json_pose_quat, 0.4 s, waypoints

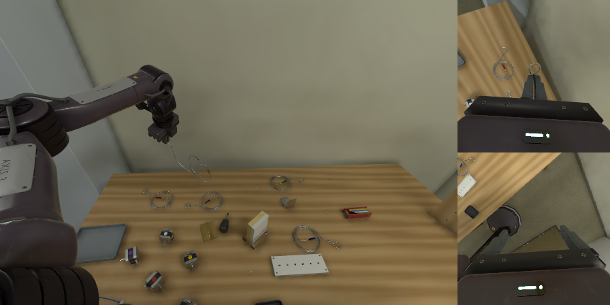R 343 -521 1259, 0 0 -100, 0 -100 0, 110. L 571 561 1043, 24 39 -89, 97 -4 24, 3. Base. Head 28 37. Camera 132 42 1460, 70 37 -61, 47 -88 0
{"right": {"position": [0.343, -0.521, 1.259], "rotation": [0.000, -1.000, 0.000, 0.001], "gripper": 0.110}, "left": {"position": [0.571, 0.561, 1.043], "rotation": [0.053, -0.685, -0.689, -0.230], "gripper": 0.003}, "base": [0.000, 0.000, 0.000], "head": [0.489, 0.647]}

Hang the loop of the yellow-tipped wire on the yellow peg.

{"right": {"rotation": [0.001, -1.000, 0.000, 0.000]}, "left": {"position": [0.568, 0.520, 1.116], "rotation": [0.067, -0.760, -0.586, -0.273], "gripper": 0.000}}
